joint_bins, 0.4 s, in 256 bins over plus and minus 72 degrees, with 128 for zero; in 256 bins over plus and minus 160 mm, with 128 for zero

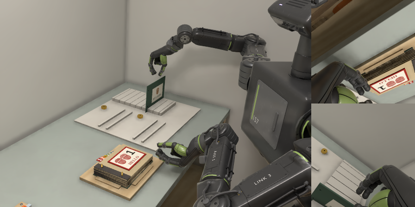R joints 85 118 -78 108 74 -63 34, 291 -634 1028, 2 -2 -100, 78 -63 3, 16, tips 15 31 124, 23 62 126, 6 62 126, -10 40 66, -21 39 60. L joints 58 6 -95 124 7 -86 -97, 359 -142 939, 83 -56 0, 7 10 99, 15, tips 15 -32 125, 24 -61 126, 7 -62 126, -10 -40 66, -21 -39 60. Torso joints 414. Base. Camera 567 738 1528, -18 -89 -42, -98 17 7

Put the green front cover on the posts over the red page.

130 132 113 135 114 144 138 27 128 130 127 128 126 127 128 126 127 128 128 127 128 128 128 128 128 128 128 128 128 128 39 128 128 128 128 128 128 128 128 128 128 128 128 128 128 128 127 128 128 128
